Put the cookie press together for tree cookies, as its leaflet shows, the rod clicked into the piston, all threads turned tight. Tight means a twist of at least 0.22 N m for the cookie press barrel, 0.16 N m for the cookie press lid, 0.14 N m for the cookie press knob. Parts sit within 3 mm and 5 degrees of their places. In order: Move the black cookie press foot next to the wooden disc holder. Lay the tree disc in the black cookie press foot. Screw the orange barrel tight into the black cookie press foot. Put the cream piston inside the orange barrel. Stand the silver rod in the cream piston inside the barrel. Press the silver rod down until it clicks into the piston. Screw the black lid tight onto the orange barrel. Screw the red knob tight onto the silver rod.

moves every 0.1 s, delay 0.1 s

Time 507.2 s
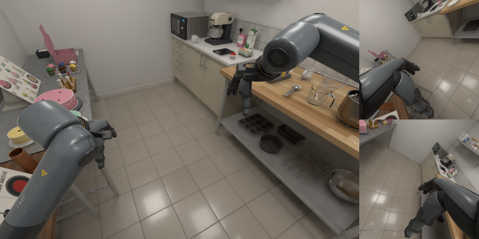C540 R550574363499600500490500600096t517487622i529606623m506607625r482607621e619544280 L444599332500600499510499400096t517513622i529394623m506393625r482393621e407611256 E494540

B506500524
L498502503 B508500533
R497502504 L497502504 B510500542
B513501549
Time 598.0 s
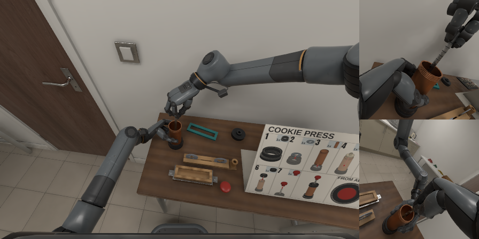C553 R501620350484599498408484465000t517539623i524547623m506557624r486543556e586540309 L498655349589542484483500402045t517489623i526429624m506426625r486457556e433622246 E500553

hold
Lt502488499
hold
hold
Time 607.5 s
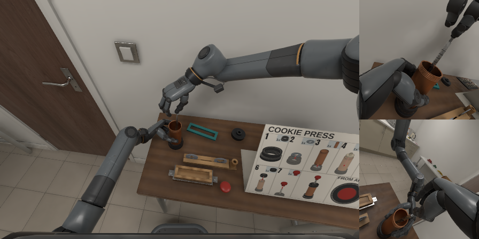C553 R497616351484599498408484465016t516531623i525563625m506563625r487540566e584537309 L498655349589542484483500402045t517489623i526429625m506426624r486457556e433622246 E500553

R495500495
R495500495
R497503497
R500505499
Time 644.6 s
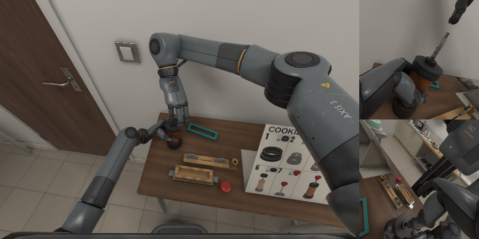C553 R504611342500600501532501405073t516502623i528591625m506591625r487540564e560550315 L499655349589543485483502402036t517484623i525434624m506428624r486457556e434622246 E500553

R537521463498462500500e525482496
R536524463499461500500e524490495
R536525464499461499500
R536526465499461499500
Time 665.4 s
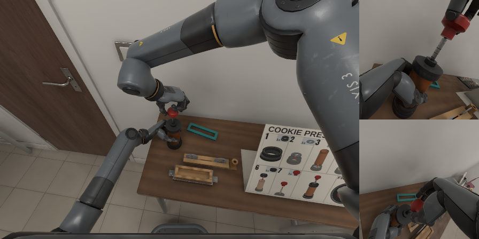C553 R495614351500600500584500554043t516517623i526576624m506576624r487540566e543519309 L499655348589544486483503402036t517484623i525434624m506428624r486457556e432622246 E500553

R499500499499443500500 Li500513496m499519492
R499500499499444500500e539485493 Li500513496m499519492
R499501499499445500500 Li500513496m499519492
R500501499499451501500 Li500513496m499519492
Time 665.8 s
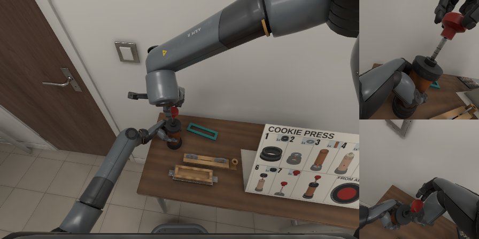C553 R494613351501600500512500599043t516517623i526576624m506576624r487540566e559510307 L499655348589544486483503402036t517484623i525434624m506428624r486457556e432622246 E500553

R500501499498456501500e530499494 Li500513496m499519492
R500501500499469500500 Li500513496m499519492
R500500502500486501500 Li500513497m499519493
Li500513497m499519493
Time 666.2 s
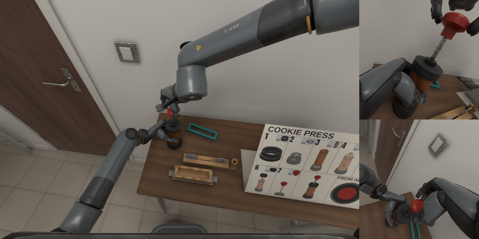C553 R494613350500600501450500587043t516517623i526576624m506576624r487540566e571509304 L498655348589544486483503402036t517484623i525434624m506428624r486457556e431622246 E500553

Li500513496m499519492
Li500513496m499519493
Li500513496m499519493
Rt500503500i500497500m500497500 Li500513496m499519492
R500500500500502500500t500505500i500496500m500496500 Li500513496m499519492
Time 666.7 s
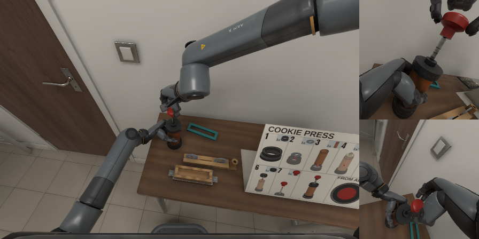C553 R494613350499600500448499585043t516517623i526576624m506576624r487540566e572510304 L499655348589544486483503402036t517484623i525433624m506428624r486457556e432622246 E500553

R500500500500503500500t500499500i500496500m500496500 Li500513496m499519492
R499500500500503500500t500498500i500496500m500496500 Li500513496m499519492
R499500500500503500500i500496500m500496500 Li500513496m499519492
R500500501500503500500i500496500m500496500 Li500513496m499519492
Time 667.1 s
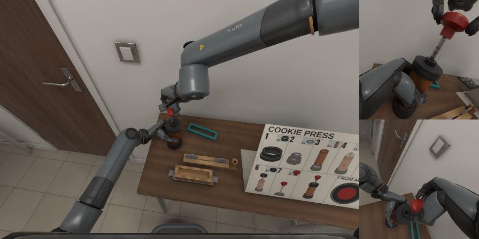C553 R494613350499600500451500587038t516517623i526571624m506572624r487540566e571510304 L499655348589544486483503402036t517484623i525433624m506428624r486457556e432622246 E500553

R500500501500503500500i500496500m500496500 Li500513496m499519492
R500501501500504500500i500496500m500501500 Li500513496m499519492
R500501500500509500500i500496500 Li500513496m499519492
R501502500501521500500t501510499m500496499e482496501 Li500513496m499519492
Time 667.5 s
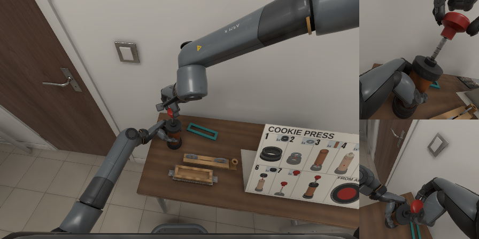C553 R494613350499600500455500589037t516515623i525567625m506569625r487540566e570510305 L499655348589544486483503402036t517484623i525434624m506428624r486457556e432622246 E500553

R501503501501534499500t502523496i499492498m500489497r500500498 Li500513496m499519492
R501503501500545499500t503531493i499488496m500486495r500500497 Li500513497m499519493
R501503501501554500500t503532491i499485495m500485494 Li500513496m499519492
R502503501501558500500t504535489i499484494m500483493r500500497e456513507 Li500513496m499519492
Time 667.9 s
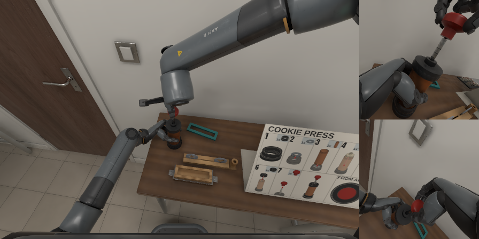C553 R494614351500600500500500600032t516518623i525566625m506569624r487540565e561509306 L499655348589544486483503402036t517484623i525433624m506428624r486457556e432622246 E500553

R502503500501558499500t505536488i499483494m500482493r500500497 Li500513496m499519492
R501503499500557499500 Li500513496m499519492
R501503499500557500500r500500497 Li500513496m499519492
R501503499500558500500 Li500513496m499519492
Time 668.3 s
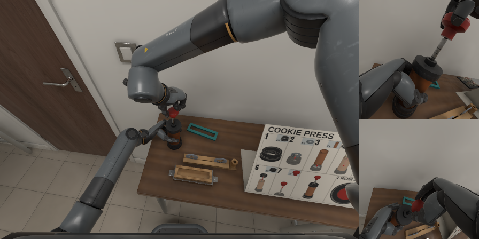C553 R495614351500600501576500565031t516519623i525565624m506569624r487540561e544517309 L499656348589544486483503402036t517484623i525433624m506428624r486457556e432622246 E500553

R500503498500558499500 Li500513496m499519492
R500503498500558500500r500501498 Li500513496m499519492
R500503498500557500500 Li500513496m499519492
R499503498500557500500 Li500513497m499519493
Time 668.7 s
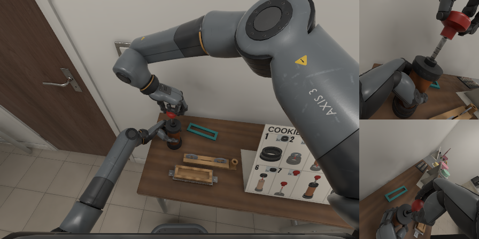C553 R495615351500600501599500484031t516519623i525565624m506569624r487540559e536531311 L499656348589544486483503402036t517484623i525434624m506428624r486457556e432622246 E500553

R499503499500557500500r500501499 Li500513497m499519493
R499503499500557501500 Li500513496m499519492
R499504499501557501500 Li500513496m499519492
R499504499501557501500 Li500513496m499519492
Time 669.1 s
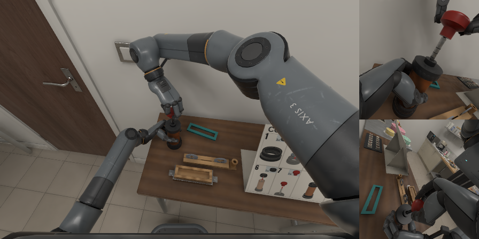C553 R495615350501600500552500415031t516520623i525566624m506569624r487542557e538544313 L499656348589544486483503402036t517484623i525433624m506428624r486457556e432622246 E500553

R499504500500557501500e544502505 Li500513496m499519492
R499504500500557501500 Li500513496m499519492
R498504500501558500500 Li500513496m499519492
R498504500501558500500 Li500513497m499519493
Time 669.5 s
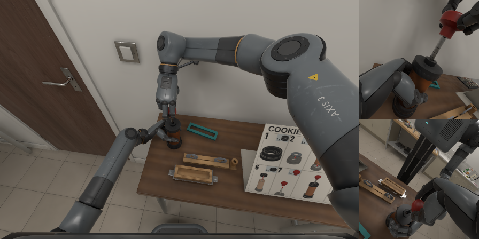C553 R495614350501600500469500405032t516520623i525566624m506569624r487542557e556544316 L498655348589544486483503402036t517484623i525434624m506428624r486457556e432622246 E500553

R498505500500558501500 Li500513497m499519493
R498505501501559501500 Li500513496m499519492
R498505501501553501500 Li500513496m499519493
R499504501500531502500 Li500513496m499519493
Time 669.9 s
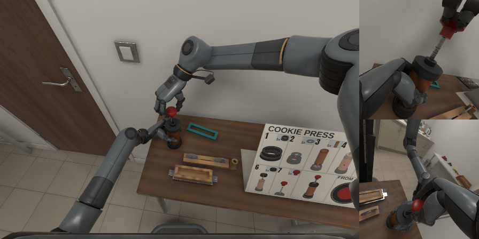C552 R494614350501600500407501463032t516519623i525566624m506569624r487542557e579539312 L498655348589544486483503402036t517484623i525433624m506428624r486457556e431622246 E500553

Li500513496m499519492
Li500513496m499519492
R500504501500500500500 Li500513496m499519492
R500504500 Li500513496m499519492
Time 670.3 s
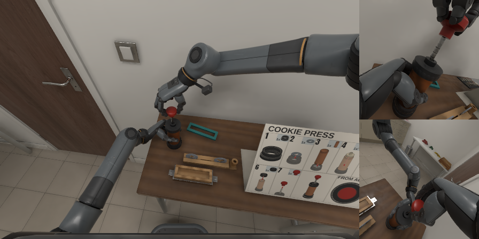C553 R494614350500600500401500489032t516519623i525565624m506569624r487542557e585536309 L499655348589544486482503402036t517484623i525434624m506428624r486457556e432622246 E500553

Li500513496m499519492
Rt502526493i499488496m500487495r500501500 Li500513497m499519493
R500501501500499500500t501508499i500496499m500496499r500501500 Li500513497m499519493
R500499501500497500500t500499500i500501500m500501500r500499500 Li500513496m499519493
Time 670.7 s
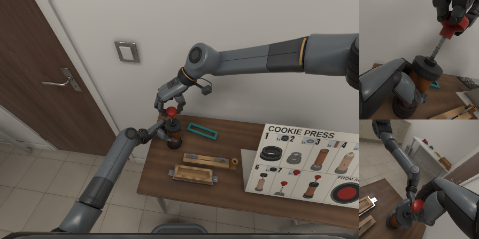C553 R494614350500600500401500489032t516519623i525565624m506569624r487542557e584536309 L499655348589544486483503402036t517484623i525434624m506428624r486457556e432622246 E500553

R500499501500495501500t500499500i500502500r500499500 Li500513496m499519493
R500499501500491501500t500499500i500502500m500502500 Li500513496m499519493
R500499500500479500500t500499500i500502500m500502500 Li500513496m499519492
R501499500500466500500t500496500i501508500m500506500r500500502e476509510 Li500513496m499519492
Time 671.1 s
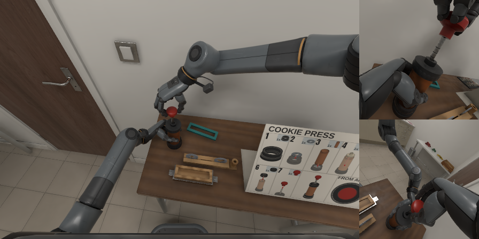C553 R495614350500600500402500481037t516516623i525568624m506570625r487542557e584537309 L499655348589544486483503402036t517484623i525433624m506428624r486457556e432622246 E500553

R501500502500455500500t500498500r500499505 Li500513496m499519492
R501500502500447500500t501500500r500499505 Li500513496m499519493
R501500501499442500500t500502500r500499506 Li500513496m499519493
R501499501499441500500i500501500r500499505 Li500513496m499519493
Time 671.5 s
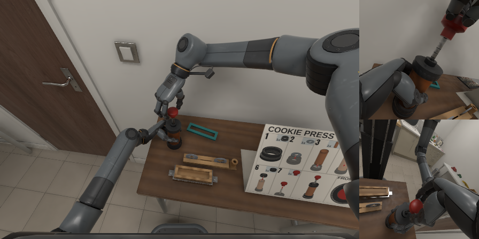C553 R495614350500600500432500426046t517513623i526575625m506576625r487541561e569542314 L499655348589544486483503402036t517484623i525434624m506428624r486457556e432622246 E500553

R501500501499443500500t500502500r500500504 Li500513496m499519493
R501500501499443499500t500502500 Li500513496m499519492
R501499502500442499500t500502500 Li500513496m499519492
R500499502500441500500 Li500513496m499519492
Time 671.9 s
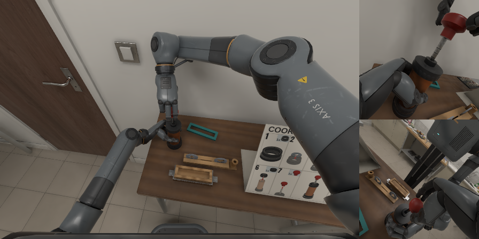C553 R495614350499600500513500401044t517516623i526576624m506576625r487540566e546546315 L499655348589544486483503402036t517484623i525434624m506428624r486457556e432622245 E500553

R501499502500443499500e479477493 Li500513496m499519493
R501500502500442499500 Li500513496m499519493
R501500502500442500500 Li500513496m499519493
R500500501500442500500 Li500513496m499519492
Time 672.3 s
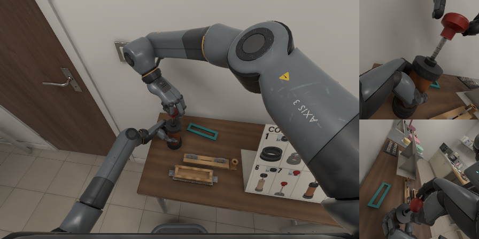C553 R495614350500600500584500446043t517517623i526576625m506576625r487540567e536537312 L499656348589544486483503402036t517484623i525434624m506428624r486457556e432622246 E500553

R501499501500442500500 Li500513496m499519492
R500499501499443500500 Li500513496m499519492
R499500501499443500500e518467493 Li500513496m499519493
R499500501500443500500 Li500513496m499519493
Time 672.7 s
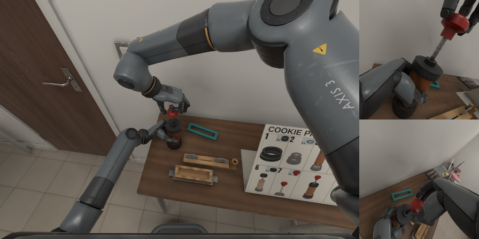C553 R495614351500600500595500531043t517517623i526576624m506576625r487540567e540523310 L499655348589544486483503402036t517484623i525434624m506428624r486457556e432622246 E500553

R500500500499443500500 Li500513496m499519493
R499500500499443500500 Li500513496m499519492
R499501500499443500500 Li500513496m499519492
R499501499499445500500e541490493 Li500513496m499519492
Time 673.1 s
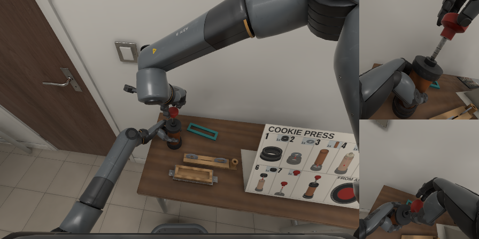C553 R495613351500600500537500593043t517517623i526576625m506576625r487540567e553512307 L499655348589544486483503402036t517484623i525434624m506428624r486457556e432622246 E500553

R500501499499450500500 Li500513496m499519493
R500500499499455500500e531499495 Li500513496m499519493
R500501500499465500500e520499496 Li500513496m499519492
R500501501499484501500 Li500513496m499519492
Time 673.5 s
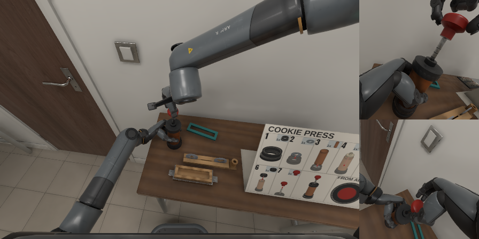C553 R494613350501600500461500592043t517517623i526576625m506576625r487540567e569509305 L499655348589544486483503402036t517484623i525434624m506428624r486457556e432622246 E500553

Li500513496m499519492
R500500501 Li500513496m499519493
R500500501500500500500 Li500513496m499519493
R500500501500500500500 Li500513496m499519493
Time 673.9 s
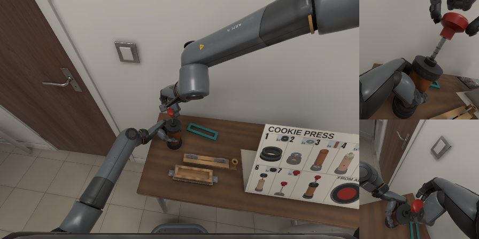C553 R494613350500600500448500586043t517517623i526576625m506576625r487540567e571509304 L499655348589544486483503402036t517484623i525434624m506428624r486457556e432622246 E500553

Li500513496m499519492
Rt500505500i500495500m500495500 Li500513496m499519492
R500500500500502500500 Li500513496m499519492
R500500500500503500500t500499500i500495500m500495500 Li500513496m499519493
R500500500500503500500t500498500i500496500m500495500 Li500513496m499519493
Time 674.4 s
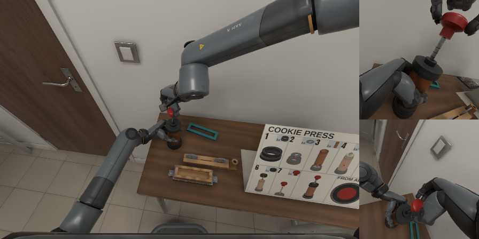C553 R494613350500600500449500586037t517519624i526572625m506573625r487540567e571509304 L499655348589544486483503402036t517484623i525433624m506428624r486457556e432622246 E500553

R500500500500503500500i500496500m500500499 Li500513496m499519492
R500500500500503500500i500496500m500501500 Li500513496m499519492
R500500501500503500500i500496500 Li500513496m499519492
R500501501500505500500t501506500i500499500m500498500 Li500513496m499519493
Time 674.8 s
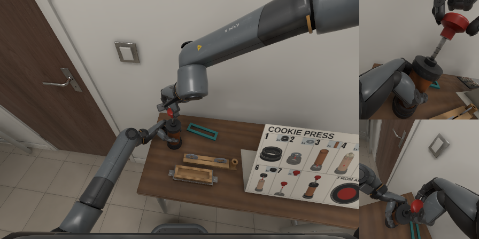C553 R494613350500600500453500588037t516516624i525568625m506571624r487540567e570509304 L499655348589544486483503402036t517484623i525434624m506428624r486457556e432622246 E500553

R500502501501512500500t501516497i500495498m500493498r500500498 Li500513496m499519493
R500503501501524500500t502520496i499493498m500492497r500500497 Li500513497m499519493
R500503501501538500500t502521495i499490497m500491497e471500504 Li500513496m499519492
R501503501501549500500t503524495i499488497m500490497r500500497 Li500513496m499519492
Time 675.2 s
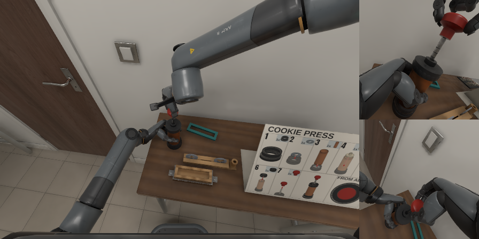C553 R494614350500600500472500596033t516519623i525567624m506570624r487541565e566509305 L499656348589544486483503402036t517484623i525433624m506428624r486457556e432622246 E500553

R501504501501555500500t503527493i499486496m500488496r500500497 Li500513496m499519493
R502504501500557499500t504531491i499485495m500486495e459516507 Li500513496m499519492
R502503500500558499500t504534489i499483495m500485494r500500497e460520506 Li500513496m499519492
R501503499501558499500t505536488i499482494m500484494 Li500513496m499519492
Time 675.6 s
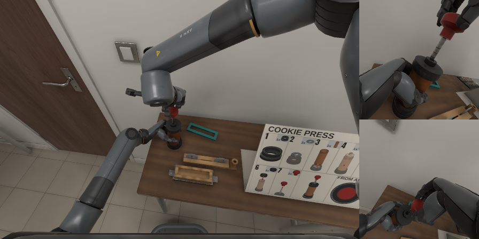C553 R495614351499600500548500588032t516520623i525567624m506570624r487541561e550512308 L499655348589544486482503402036t517484623i525433624m506428624r486457556e432622246 E500553

R501503499501557499500r500501497 Li500513496m499519492
R501503499500557500500t505535488 Li500513496m499519492
R501503499500558500500 Li500513496m499519492
R500503498500558500500r500501498 Li500513496m499519493
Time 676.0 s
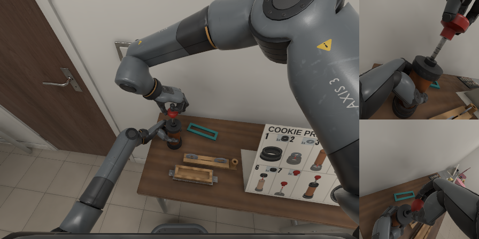C553 R495614351500600500598500521032t516521623i525567624m506570624r487541558e539524310 L499655348589544486482503402036t517484623i525433624m506428624r486457556e432622246 E500553

R500503498500558500500 Li500513496m499519493
R499503499500557500500 Li500513497m499519493
R499503499500557500500 Li500513496m499519492
R499504498500557500500 Li500513496m499519492
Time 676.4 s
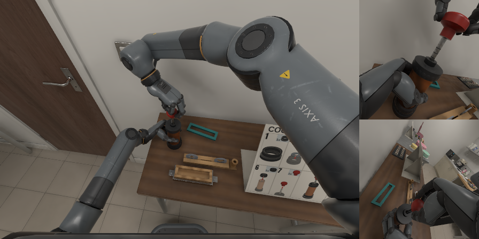C553 R495614350500600500579500439032t516521623i525567624m506570624r486542556e536539312 L499655348589544486483503402036t517484623i525434624m506428624r486457556e432622246 E500553

R499504499501557500500 Li500513496m499519493
R499504499501557500500e537505507 Li500513497m499519493
R499504499501557501500 Li500513497m499519493
R499504499501558501500 Li500513496m499519492
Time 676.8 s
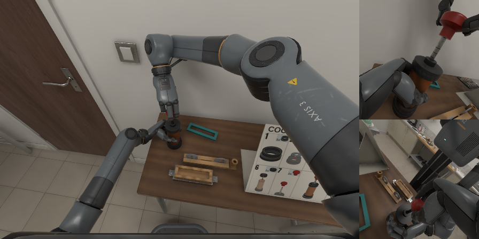C553 R495615350501600500506500400032t516521623i525567624m506570624r486542556e546545315 L498656348589544486483503402036t517484623i525434624m506428624r486457556e432622246 E500553

R498504500500558501500 Li500513496m499519493
R498505500500558501500 Li500513496m499519493
R498505500501558501500 Li500513496m499519492
R498505500501559500500e546480485 Li500513496m499519492
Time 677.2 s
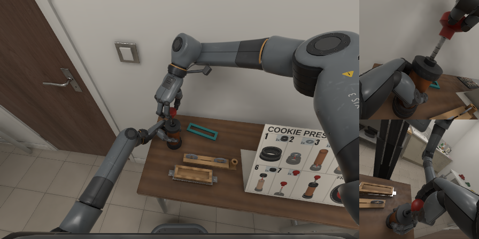C553 R495615350501600500428501431032t516521623i525567624m506570624r486542556e570542314 L498656348589544486483503402036t517484623i525434624m506428624r486457556e431622246 E500553

R498505500500547501500 Li500513496m499519492
R499505500500525502500 Li500513496m499519493
Rt506535488 Li500513496m499519493
Li500513496m499519492
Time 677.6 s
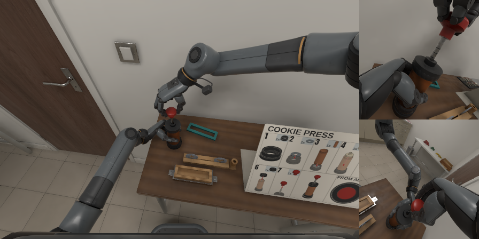C552 R494614350500600500401500488032t516520623i525567624m506570624r486542556e584535310 L498655349589544486483503402036t517484623i525434624m506428624r486457556e431622246 E500553

R499504501499500500500 Li500513496m499519492
Li500513497m499519493
Li500513496m499519493
R500503500t503520495i499490497m500491497 Li500513496m499519493
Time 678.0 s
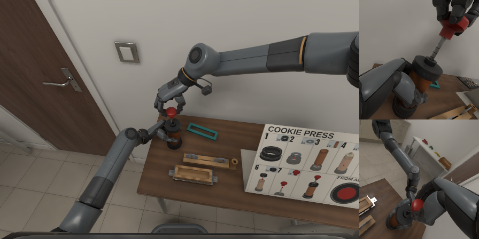C552 R494614350500600500401500489032t517520623i525567624m506569624r486542556e584535309 L498655348589544486483503402036t517484623i525434624m506428624r486457556e432622246 E500553

R500501500500498500500t500502500i500499500m500499500 Li500513496m499519493
R500499500500496500500t500499500i500501500m500501500 Li500513496m499519492
R499499500500495501500t500499500i500502500m500502500 Li500513496m499519492
R500499500500488501500t500499500i500502500m500502500 Li500513496m499519493
R501499501500475500500i500503500m500503500 Lt501465490i500513496m499519493
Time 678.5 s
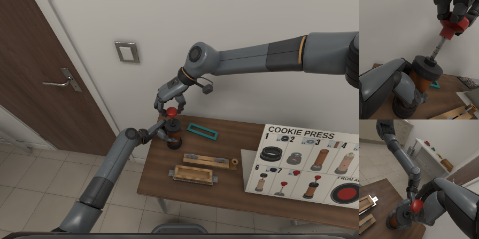C553 R495614350500600500401500484036t517517624i525568624m506571624r486542556e584535309 L499655348589544486483503402036t517484623i525434624m506428624r486457556e432622246 E500553

R501500501500462500500t500497499i501507500m500505500r500499503 Li500513496m499519493
R500500501500452500500t500499500m500504500r500499505 Li500513496m499519492
R501500501499444500500r500500506 Li500513496m499519492
R501500502499442500500t500502500r500499506 Li500513496m499519493
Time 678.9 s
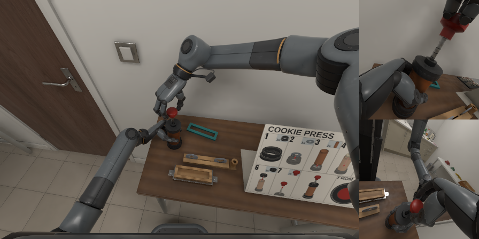C553 R495614350500600500422500437044t517515623i526574624m506576624r487541559e573541313 L499655348589544486483503402036t517484623i525434624m506428624r486457556e431622246 E500553

R501500502499442500500t500502500r500499505 Li500513496m499519493
R501499501500443499500t500502500r500499504 Li500513496m499519493
R501499501500442499500 Li500513496m499519493
R501499501500443499500 Li500513496m499519493
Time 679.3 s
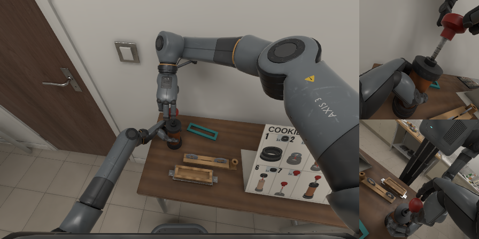C553 R495614350499600500498500400043t517516623i526576624m506576624r487540566e549546315 L499655348589544486483503402036t517484623i525434624m506428624r486457556e432622245 E500553

R501499501500442499500e469482493 Li500513496m499519492
R501499502500442499500 Li500513496m499519492
R501500502500442499500 Li500513496m499519493
R501500502500443500500 Li500513496m499519493
